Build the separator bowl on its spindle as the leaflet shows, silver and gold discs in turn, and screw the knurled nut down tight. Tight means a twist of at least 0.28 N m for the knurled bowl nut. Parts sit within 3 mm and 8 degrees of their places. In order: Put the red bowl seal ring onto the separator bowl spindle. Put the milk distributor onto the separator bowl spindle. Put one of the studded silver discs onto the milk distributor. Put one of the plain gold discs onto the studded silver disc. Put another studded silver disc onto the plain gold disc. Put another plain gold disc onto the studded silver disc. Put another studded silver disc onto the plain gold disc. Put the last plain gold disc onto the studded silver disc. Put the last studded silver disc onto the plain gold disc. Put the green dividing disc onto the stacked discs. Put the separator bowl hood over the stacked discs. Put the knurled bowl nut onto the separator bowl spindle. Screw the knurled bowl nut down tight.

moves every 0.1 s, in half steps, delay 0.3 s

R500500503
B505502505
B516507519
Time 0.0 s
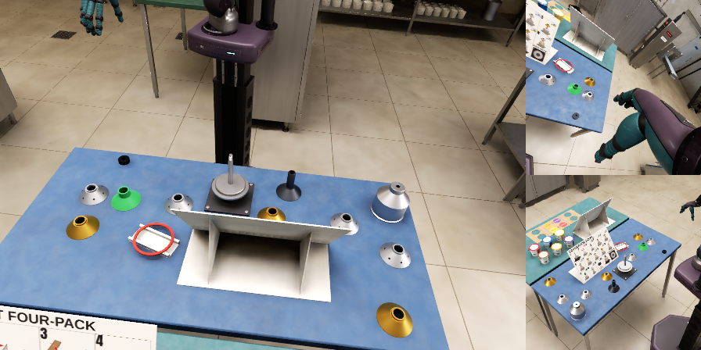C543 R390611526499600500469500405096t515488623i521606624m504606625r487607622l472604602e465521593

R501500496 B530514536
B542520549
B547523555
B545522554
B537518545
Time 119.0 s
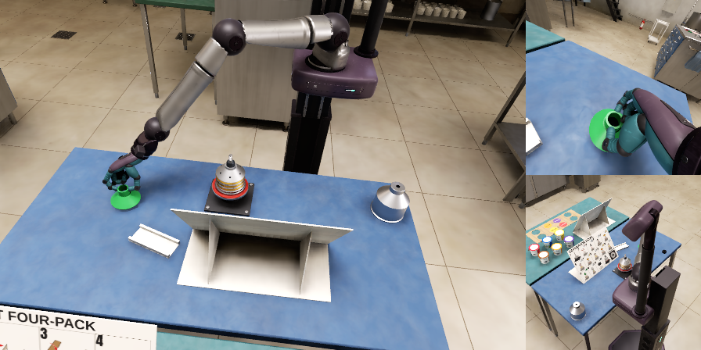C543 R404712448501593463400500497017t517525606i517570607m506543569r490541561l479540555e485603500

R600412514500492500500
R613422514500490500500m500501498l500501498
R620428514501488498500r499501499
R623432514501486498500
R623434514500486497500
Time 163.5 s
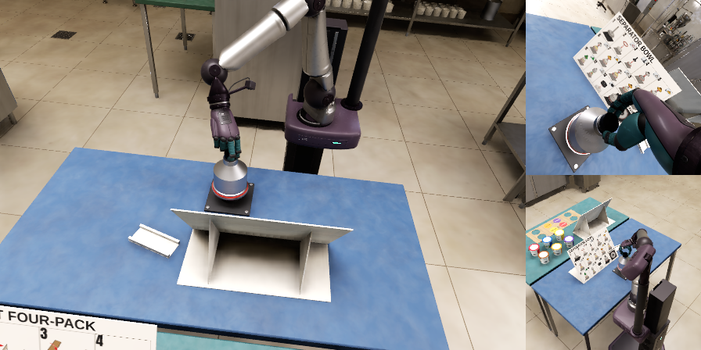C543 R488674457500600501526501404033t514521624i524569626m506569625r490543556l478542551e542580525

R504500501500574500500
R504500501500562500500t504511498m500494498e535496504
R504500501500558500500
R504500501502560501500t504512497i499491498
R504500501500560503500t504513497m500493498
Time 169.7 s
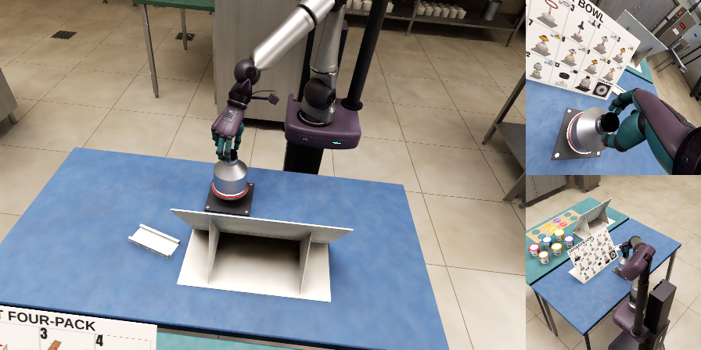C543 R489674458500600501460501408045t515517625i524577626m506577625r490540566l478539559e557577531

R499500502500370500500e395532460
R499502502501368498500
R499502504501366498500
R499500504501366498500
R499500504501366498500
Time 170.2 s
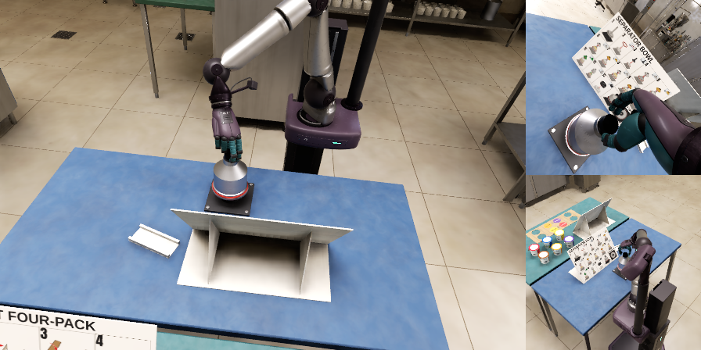C543 R489674457499600500544501410045t515517625i524577626m506577625r490540566l478539559e542580524

R500502503503366500500
R500502503503366500500
R502500504503366500500
R500500503504384501500
R500498503503424502500
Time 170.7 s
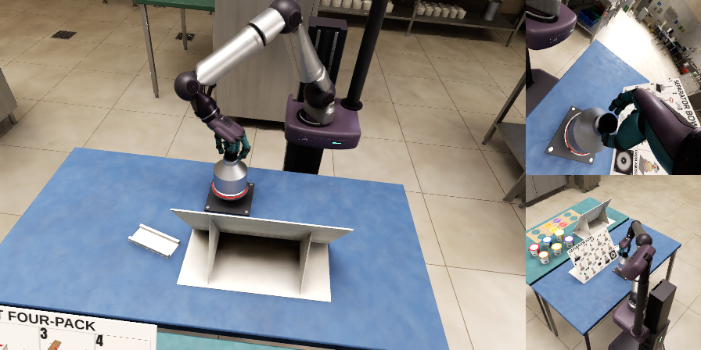C543 R489674457500600499600500499045t515517625i524577626m506577625r490540566l478539559e521592511

hold
hold
hold
R502500501
hold
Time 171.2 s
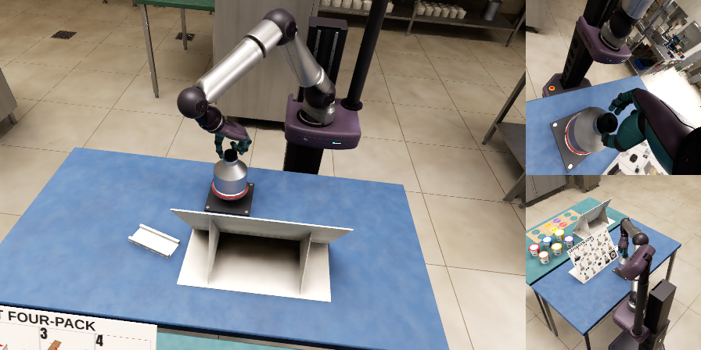C543 R489674457500600499587500549045t515517625i524577626m506577625r490540566l478539559e519596506

hold
R503502502
hold
hold
hold
Rt500504500i500495500m500496500
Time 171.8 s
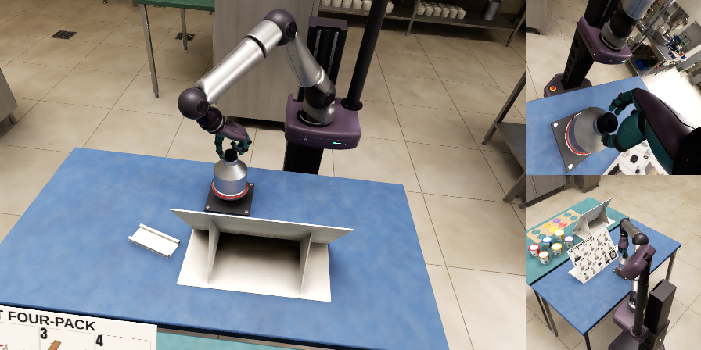C543 R489674457500600500587500550045t515517625i524577626m506577625r490540566l478539559e519596505

R500500503t500505500i500493500m500495500
Rt500505500i500493500m500495500
Rt500502499i500498499m500499499
Rt501508499i499496499m500498499r500500499l501500499
Rt502517496i499492498m500494498r500500497l501500497
Rt502523494i499489497m500491497
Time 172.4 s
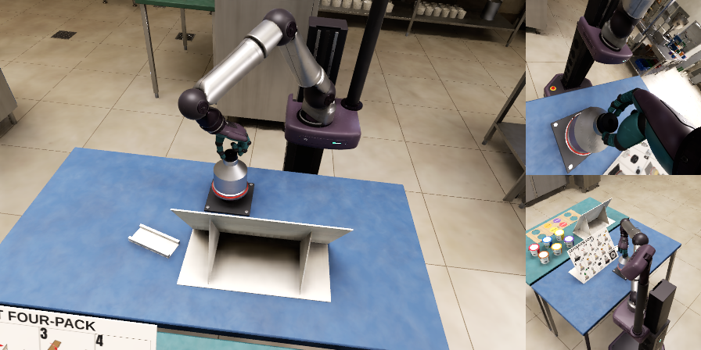C543 R489674457500600500587500550037t514519624i524571626m506572625r490540566l478539559e519596505

R503498502500510500500r500500497l501500497
R503498502500526500500t502523494i499488497m500491497r500500497
R503498502500560500500l501501498
R503498502500594500500t503523494r500500497l500500498
R503498502498618499500t504522495i498490498m499492498l500500498
R503498502498628499500t505521495r500501497l500500498
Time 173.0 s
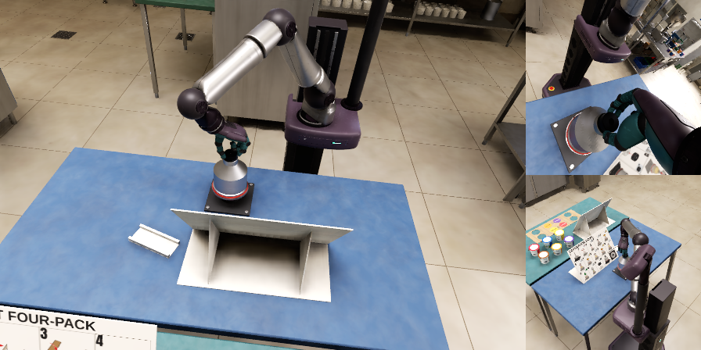C543 R489674457499600500589500545032t514522624i524569625m506570624r490540562l479539555e519596506

R503498502498632499500t505519496i498491498m500493498l500501498
R503498502498632499500t505517496i498492498m500494498
R503498502497632500500t504515497i499493498m500495499r499501499l500501499
R503498502499632502500i499494498m500496499l500501499
R503498502500634500500i499494499r500501499
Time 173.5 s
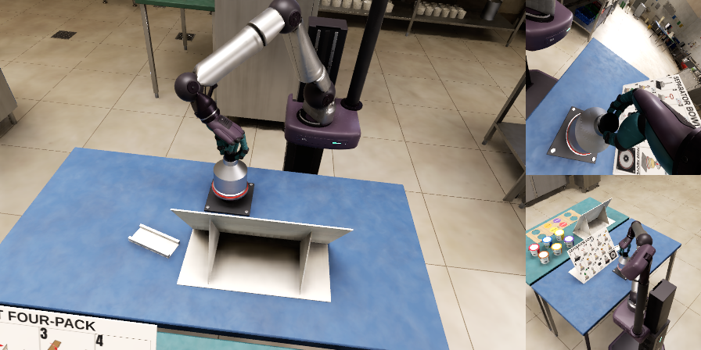C543 R489674457500600500594500465032t513521624i524568625m506569624r490541558l479540552e524589515

R503498502498632499500r500501499
R503498502497628500500t505516497i499493499m500494499r500502499
R505498504499620502500
R505498504499606502500t505514497m500494498
R503500502500586500500t505512498i499493498m500495498
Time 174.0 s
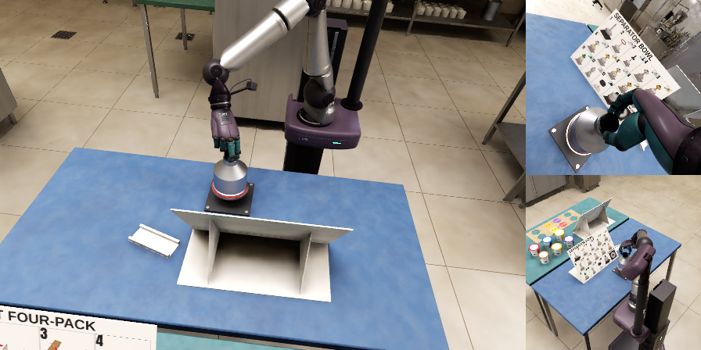C543 R489674457501600501513500401033t513521624i524569626m506570625r490542556l478541551e547579527

R504500501500570500500t504510498i499494498
R504500501500560500500i499493498e533496503
R504500501499558502500t503512498i499491498m499493498
R504500501500558500500t503517496i498489497m499491497
R504500501500558500500t504518496m500490497e520500493
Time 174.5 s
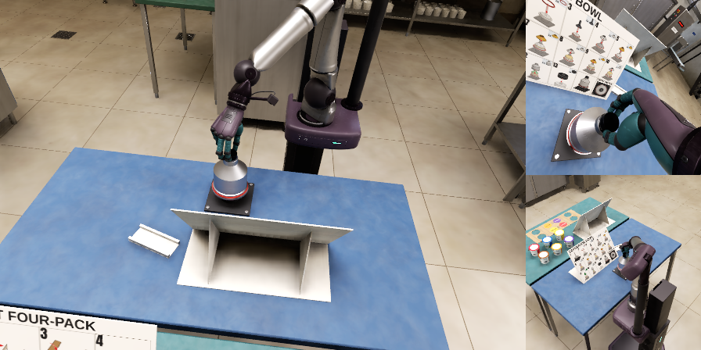C543 R489674458501600500450501413033t515523624i524570625m506571625r490543556l478541551e557577531

R503500502502558501500t504517496i498488497
R503498502502558501500e519502479
R502498501502564501500
R503498500502576501500
R502498501502592501500
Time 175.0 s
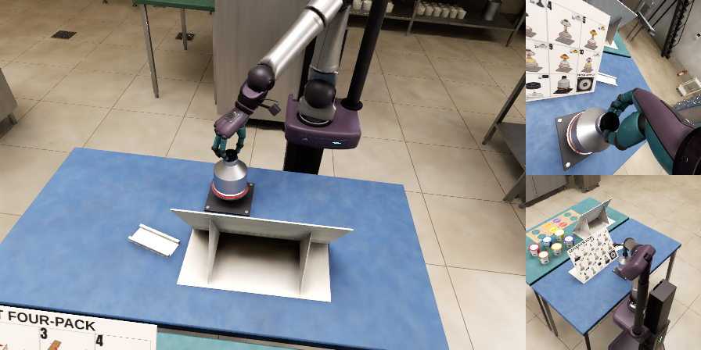C543 R489675458501600500419501442032t515523624i524570625m506571625r490543556l478541551e562577530

R502498501500608503500
R502498501500620503500
R503496500502628501500t501516496i499489498
R503496500502630501500
R503496500502630501500
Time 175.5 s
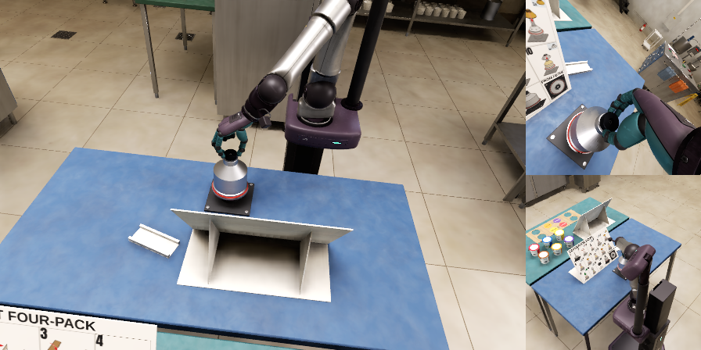C543 R489675458501600499400501507032t516523624i524570625m506571625r490543556l478541551e567579515

R503496500500630500500t501514497i498490498m500492497
R503496500500632500500t501513497i498491498
R503496500500632497500t501511498m500493498
R503498500500630497500i499492498
R503498500500628497500t500510498
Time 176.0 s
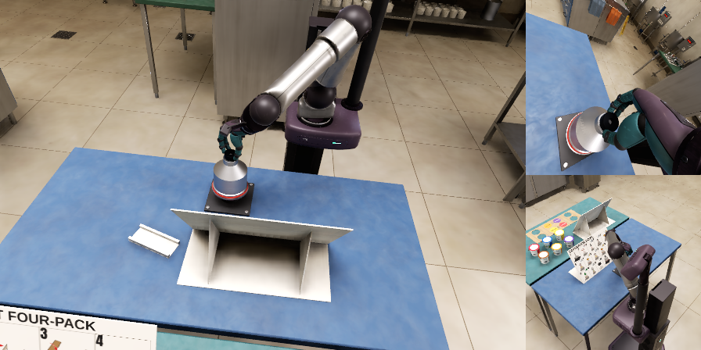C543 R489675458499600500442500581032t516523624i524570626m506571625r490543556l478541551e567589493

R503496500500596497500m499494498
R502496501500554497500t500510498i499493498
R503496502498520499500
hold
Rt500511498i498492499m500494498
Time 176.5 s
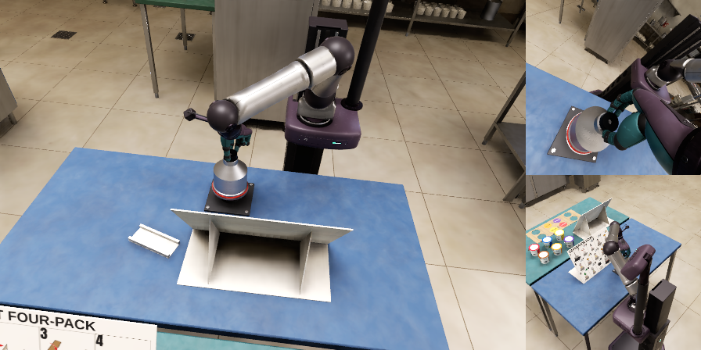C543 R489675458500600500533500594033t516522624i524570626m506571625r490543556l478541551e555602476

hold
R503496502500496500500t500505499i499497499m500497499
R502496501500490500500t500499500i500501499m500501500
R502498501500460500500t500498500i500503500m500503500
R503498502500420500500t500496500i500504500m500505500
R502498504500386500500t499495500i500506500m500506500r500499502l500499502
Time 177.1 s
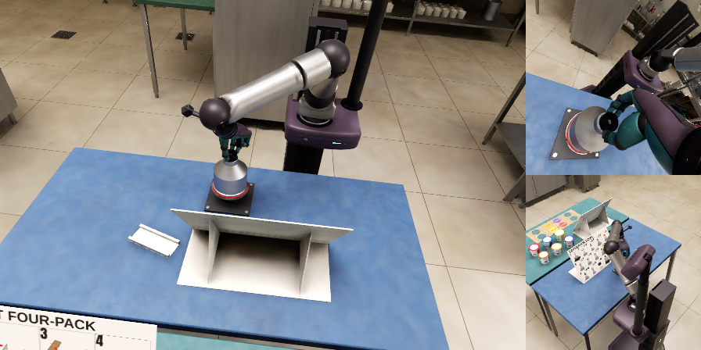C543 R489675457500600500541500591034t516522624i525571626m506570625r490543556l478541551e554603475

R502498504502370501500t499497500i499504500m500503501r500498506l500498505
R499498504500366503500r500499504
R499500502500366503500i499500500m501500500r500498506
R499500502502364501500l501500502
R499500502502364501500
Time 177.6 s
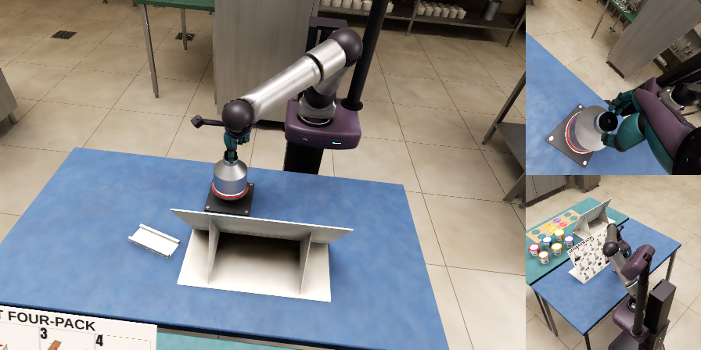C543 R489675457501600499485501599045t515517624i524577626m506577625r490542558l478540553e563596482

R500500503502364501500r500500502l500500502
R502502501500364500500r500500502l500500502
R502502501499372502500
R502502501499384502500l501500502
R503500502499396502500
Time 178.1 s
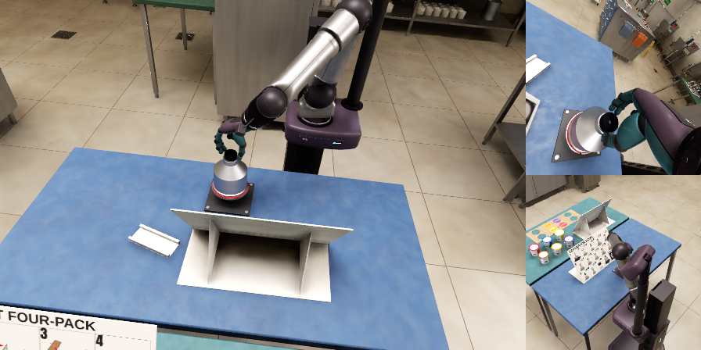C543 R489674458501600500408500540045t515517624i524577626m507577625r490540565l479539557e569582507

R502500501499412502500
R499498502499428502500e481496541
R499498502499438502500
R498498503497442500500
R499498502497442500500
